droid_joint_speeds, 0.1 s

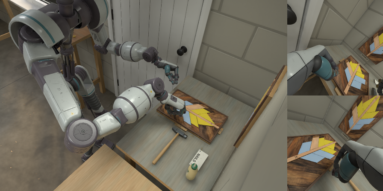R joints 74 33 -88 110 24 -73 75, 655 23 939, 10 0 -99, 98 18 10, 0, tips 24 50 133, 28 66 135, 9 55 81. L joints -9 26 6 126 25 -42 81, 557 282 947, 57 -68 -47, -72 -68 11, 0, tips 20 -49 152, 26 -65 155, 9 -54 85. Torso joints 556. Base. Camera 787 -750 1897, -27 63 -73, 90 43 3

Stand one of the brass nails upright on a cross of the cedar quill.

[-0.01, 0.03, 0.00, 0.03, -0.03, 0.08, -0.04, 1.00, 0.000, 0.000, 0.000, 0.000, 0.000, 0.000, 0.000, 0.000, 0.000, 0.01, 0.00, 0.00, -0.01, 0.00, 0.00, 0.00, 1.00, 0.001, -0.013, 0.008, 0.000, 0.000, 0.000, 0.000, 0.000, 0.000, -0.001, 0.000, 0.000, 0.00]
